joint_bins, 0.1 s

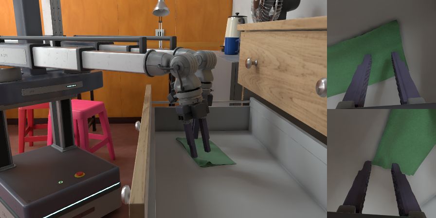R joints -12 217 227 2 -77 29, 925 23 606, 20 8 -98, 29 95 14, 34. L joints -1 181 202 4 -94 44, 818 138 601, -7 -7 -100, -67 74 0, 34. Torso joints 350. Camera 1357 -586 922, -66 70 -26, 73 68 0

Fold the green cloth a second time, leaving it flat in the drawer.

128 128 128 129 127 118 110 128 129 129 126 128 100 108 128
